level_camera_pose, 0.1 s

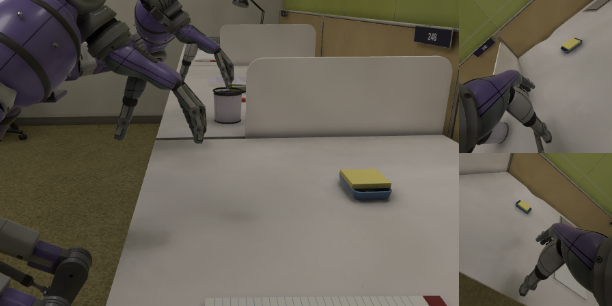R -108 192 649, -1 100 0, 100 1 7, 96, tips 15 -12 123, 21 106 124, 4 106 125, -13 107 122. L -61 188 1064, -1 100 0, -100 -1 -7, 96, tips 15 12 123, 21 -106 124, 4 -106 125, -13 -107 122. Camera 361, 0 33 95, 100 0 0
R473548412499600500600501507096t500500500i500500500m500500500r500500500 L485547516499600500400499493096t500500500i500500500m500500500r500500500

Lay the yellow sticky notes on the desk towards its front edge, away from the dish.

R473553412499600500600501507096 L485552516499600500400499493096
